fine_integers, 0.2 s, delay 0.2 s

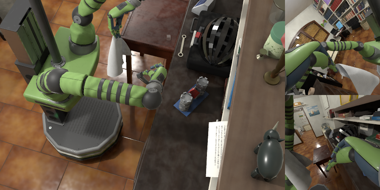R 561 -169 1385, -54 47 -70, 58 81 10, 17, tips 17 18 147, 15 68 144, 6 33 82. L 403 -97 1492, 0 -36 -93, 73 63 -24, 0, tips 16 -32 147, 15 -43 145, 7 -37 67. Camera 739 -908 2548, -13 47 -88, 96 28 1
56052,-16936,138527,-6816,-22838,-4146,1736,1717,1835,14661,1532,6797,14360,622,3344,8219,40304,-9716,149184,11810,27013,-5062,0,1629,-3154,14681,1478,-4323,14516,660,-3655,6706

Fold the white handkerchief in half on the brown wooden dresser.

56065,-16930,138523,-6814,-22838,-4145,1736,1569,1313,14457,1535,6801,14357,522,3444,8319,40289,-9704,149195,11815,27012,-5065,0,1746,-6319,14163,2197,-1106,12499,685,-3601,6601
